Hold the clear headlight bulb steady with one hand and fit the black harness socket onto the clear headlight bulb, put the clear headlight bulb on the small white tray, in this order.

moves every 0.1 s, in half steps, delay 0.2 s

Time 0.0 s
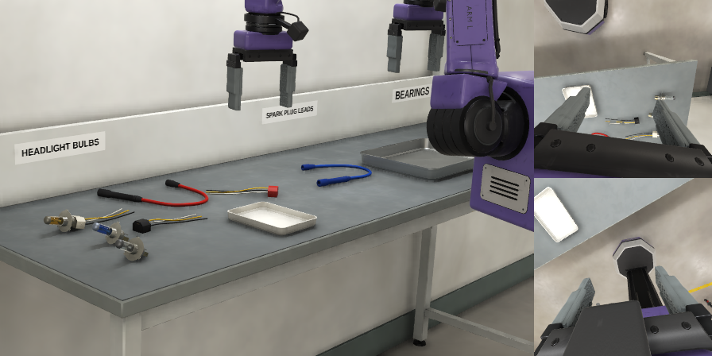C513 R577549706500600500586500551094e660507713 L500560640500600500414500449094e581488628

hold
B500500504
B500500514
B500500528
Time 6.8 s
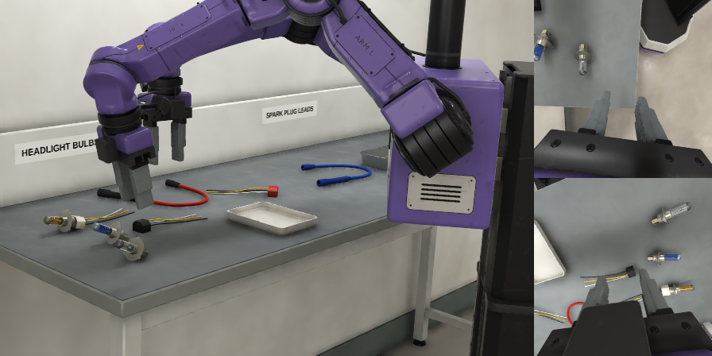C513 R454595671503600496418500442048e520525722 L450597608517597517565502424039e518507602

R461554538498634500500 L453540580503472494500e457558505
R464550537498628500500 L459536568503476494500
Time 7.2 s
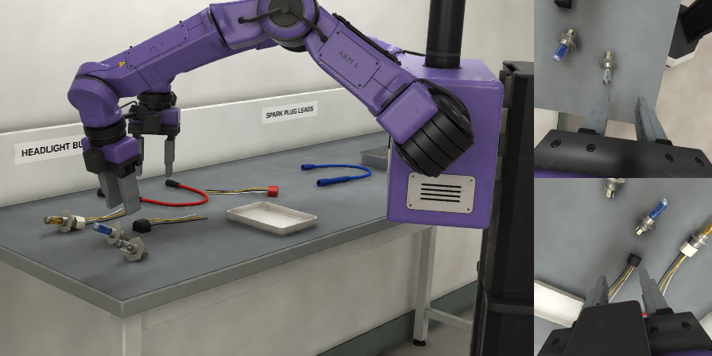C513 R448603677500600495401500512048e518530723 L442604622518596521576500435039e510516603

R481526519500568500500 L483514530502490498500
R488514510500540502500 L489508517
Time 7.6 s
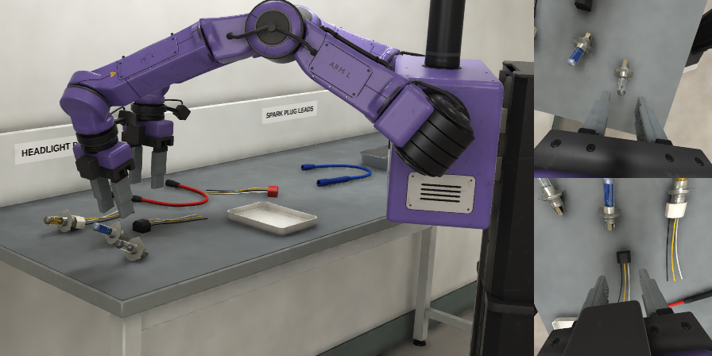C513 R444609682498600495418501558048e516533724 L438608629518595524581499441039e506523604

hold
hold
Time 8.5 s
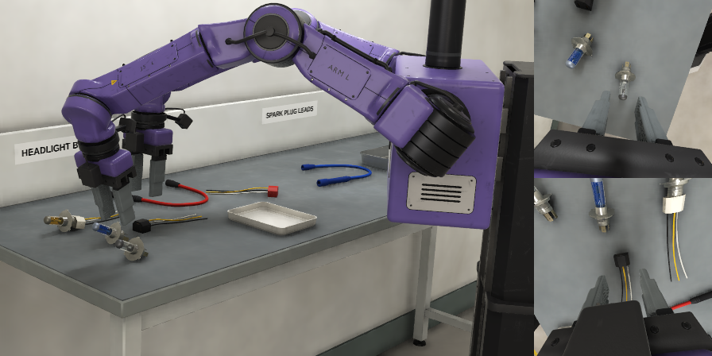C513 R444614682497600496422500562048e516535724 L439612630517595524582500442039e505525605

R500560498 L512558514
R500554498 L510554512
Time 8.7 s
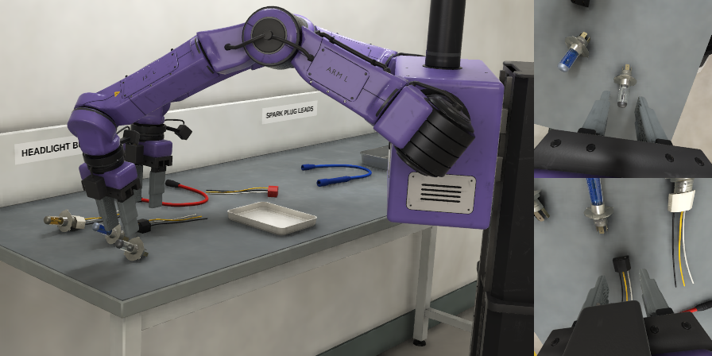C513 R443620682497600496422500562048e515538723 L440618632517595525582500443039e505526605

R500548498 L508546511
R498540498 L508538511
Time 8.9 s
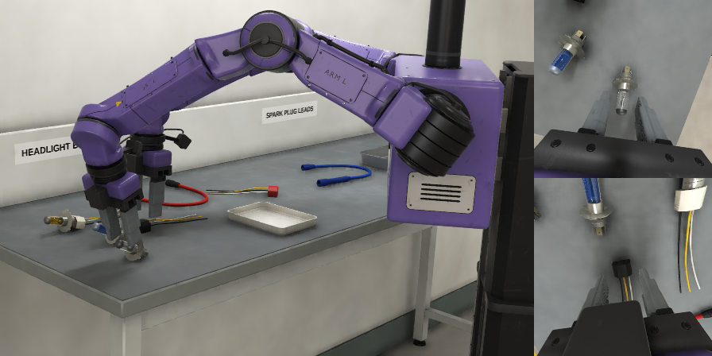C513 R444625681498600497422500562048e514541723 L441622633517595525582500443039e504528606

R500528498 L505526507e492512497
hold
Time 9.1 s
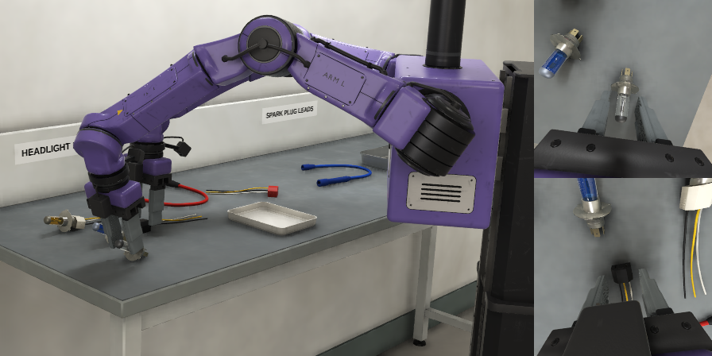C513 R443629681498600497422500562048e513543722 L442626634517596525582500443039e503530607

hold
hold
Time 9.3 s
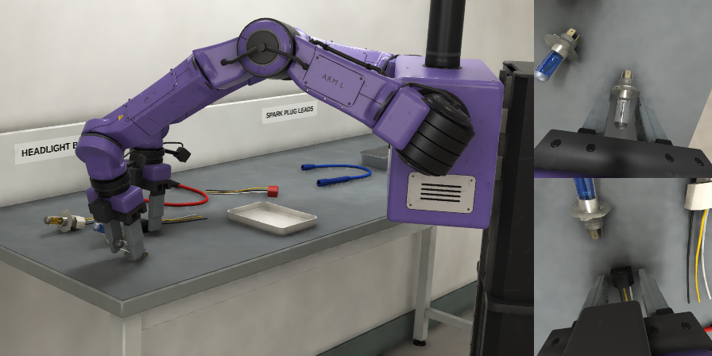C513 R443631681498600497422500562048e513545722 L443628635517596524582500443039e503531607

hold
R500500500500500502460 L500500500500500500461
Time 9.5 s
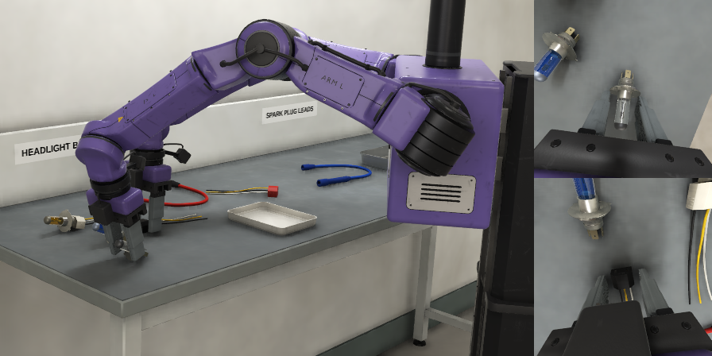C513 R443631681497600497422500562048e513545722 L443629635516596525582500443039e503531606

R500500500500500502460
R500500500500500500467
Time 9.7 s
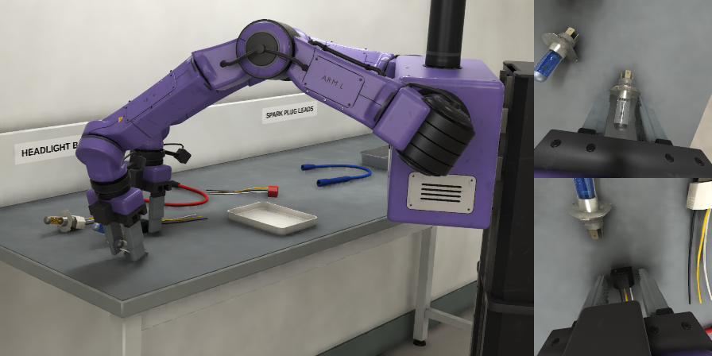C513 R443631681497600497422500562047e513545722 L443629635516596525582500443039e503531606

hold
hold
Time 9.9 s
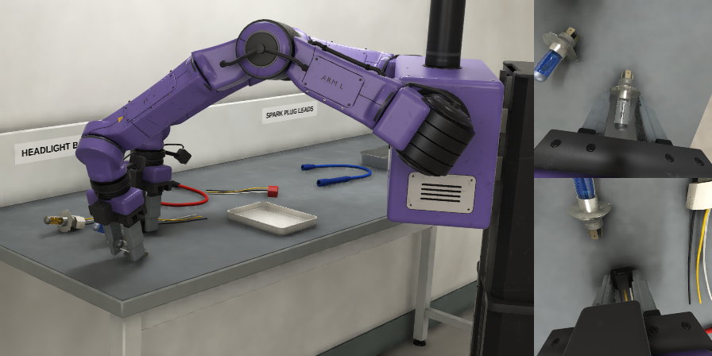C513 R443631681497600496422500562029e513545722 L443629635516596525582500443039e503531606

hold
hold
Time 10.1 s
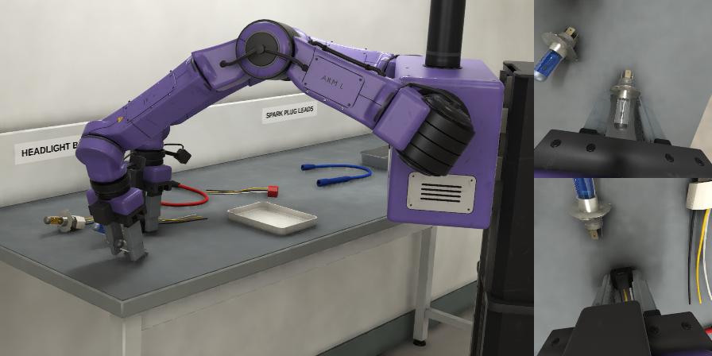C513 R443631681497600497422500562029e513545722 L443629635516596525582500443022e503531606

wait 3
R500484500 L500484500
R500464500 L502466502
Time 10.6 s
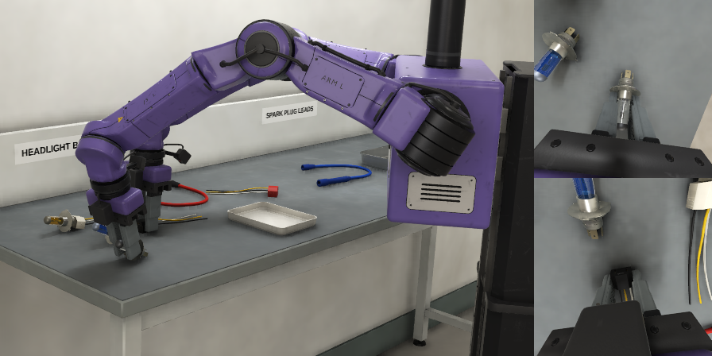C513 R443631681497600497422500562029e513545722 L443629635516596525582500443019e503531606

R500428500 L513432510502496498500
R504396501 L529406523507488497500
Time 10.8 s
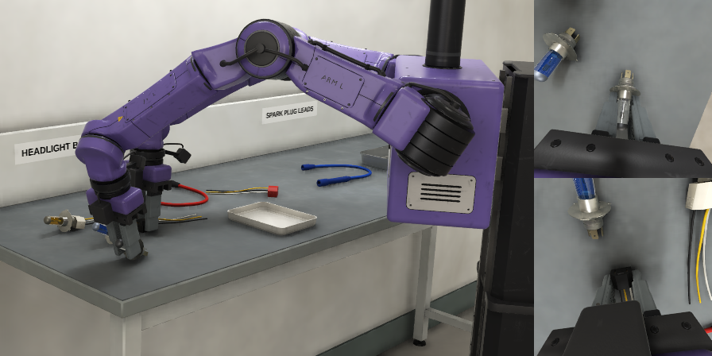C513 R443630681497600497422500562029e513545722 L442628635516596525582500443019e503531606

R517368507498494502500 L558394546513476494500e553406486
R538360514493484503500 L586396570519466493500e567394484
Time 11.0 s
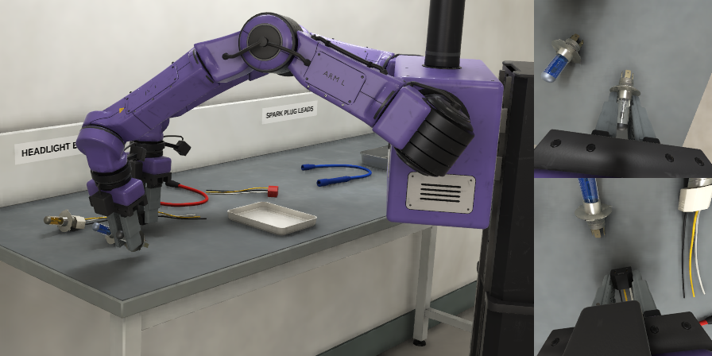C513 R443625681497600496422500562029e513543722 L443623635516595525583501444019e504528606

R578388529487466504500 L608408588524458490500e581394485
R615424541483450505500e588438623 L620416598528454488500e589400488
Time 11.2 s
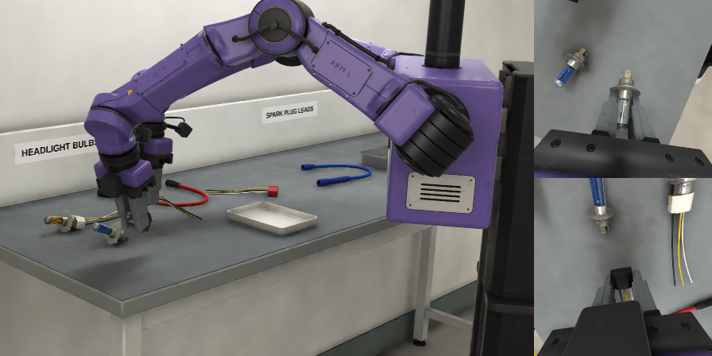C513 R444615682497600496421500561029e515537724 L447614639516594530587502450019e508521605

R644460549479440507500e603462644 L618426598528454488500
R653478547477436506500 L609436590526456490500
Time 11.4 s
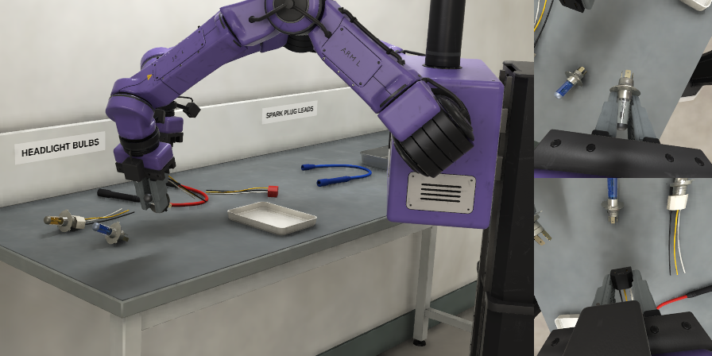C513 R450605684495600492416500554029e519531729 L456607645514592537592503460019e514513604

R636486524479442507500 L586450570520466491500
R608486495483452505500 L561464548515476492500
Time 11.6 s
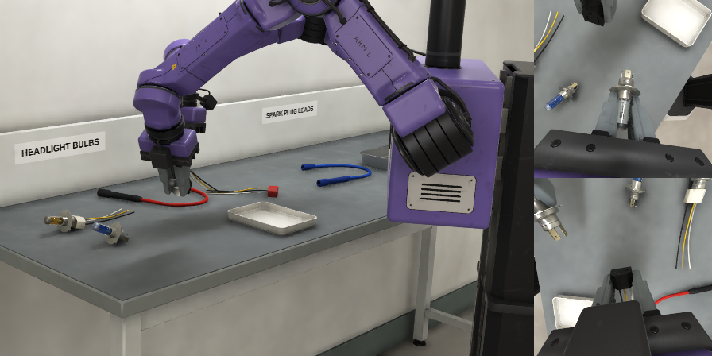C513 R461602688495599486408500539029e527527740 L465601653511588546596502473019e521505603

R568486464489468502500 L534480528509486495500
R533486445494482501500
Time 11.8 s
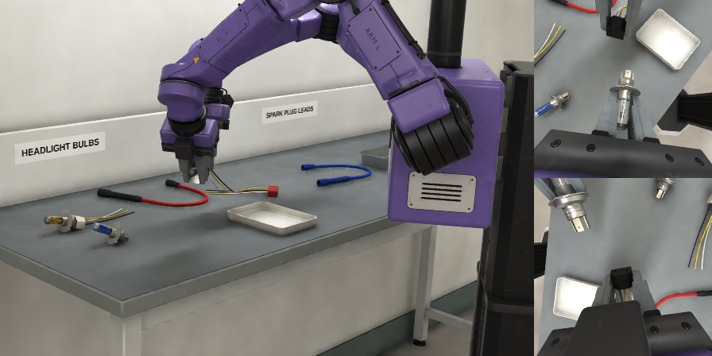C513 R472601690495598479403500524029e536526751 L472597659508585551598502482019e527500603

R510488439
R501490445498496500500
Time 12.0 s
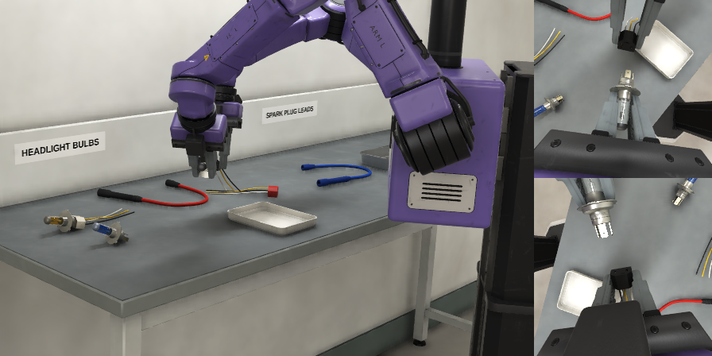C513 R477600687496597476401500516029e540526755 L475596661507584554599501486019e530498602

R498492463 L502498500
hold
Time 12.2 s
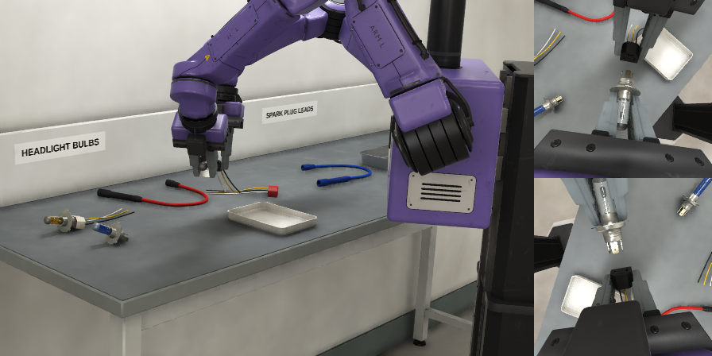C513 R478599682496597476401500514029e538526753 L475596661507584554599500486019e530498602

hold
hold
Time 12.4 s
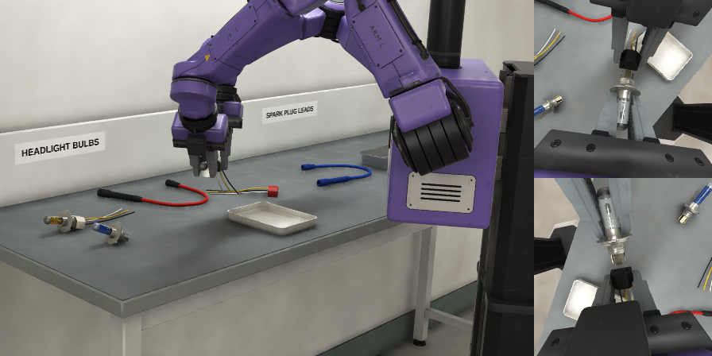C513 R478598679497597475401500513029e537525751 L475596661507584554599500486019e530498602

L500500500
hold
hold
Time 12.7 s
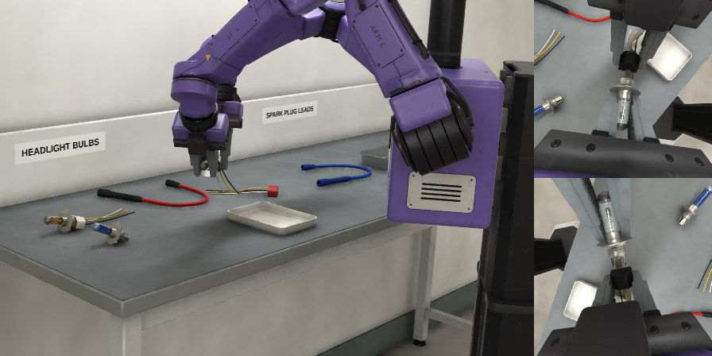C513 R478598678497597475401500513029e536525751 L475595661507584554599500486019e531498602

R501498496
R499496492
R498494488
R498494486 L500500502
